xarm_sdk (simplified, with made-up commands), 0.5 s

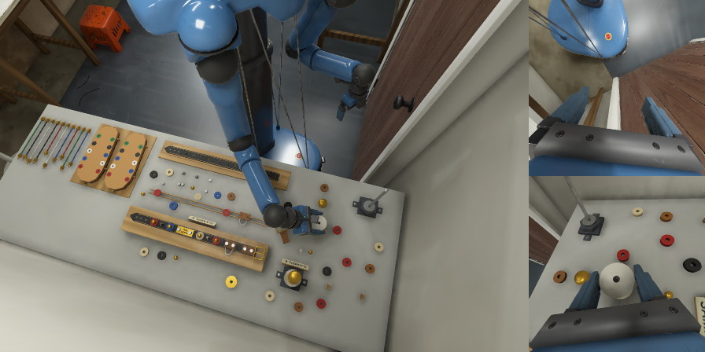R 525 -167 872, 40 60 -69, 83 -56 0, 59. L 236 238 876, 0 0 -100, 0 100 0, 94. Base. Camera 607 -420 1953, -30 18 -94, 59 80 -4
right.set_servo_cartesian([525.1, -166.6, 871.9, -179.8, -46.3, 55.6])
right.set_gripper_position(533)
left.set_servo_cartesian([236.5, 237.7, 875.9, -179.8, 0.0, 180.0])
left.set_gripper_position(850)
base.move(0.0, 0.0, 0.0)

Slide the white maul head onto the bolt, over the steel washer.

right.set_servo_cartesian([525.6, -165.2, 886.7, -179.8, -46.2, 55.5])
right.set_gripper_position(413)
